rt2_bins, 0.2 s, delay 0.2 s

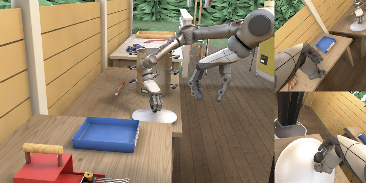R 574 -311 71, 1 -1 -100, -31 95 -1, 50, tips 13 18 134, 25 84 136, 6 84 135, -11 85 132. L 580 421 393, 0 0 -100, -82 57 0, 32, tips 15 -27 134, 25 -75 135, 6 -75 136, -11 -75 131. Base. Camera 901 1158 660, -14 -94 -32, -99 15 2

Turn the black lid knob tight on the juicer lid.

0 128 128 129 128 129 211 133 128 128 128 128 128 128 128 128 128 128 127 128 128 128 128 128 128 128 178 128 128 128 128 128 128 128 128 128 128 128 128 128 128 128
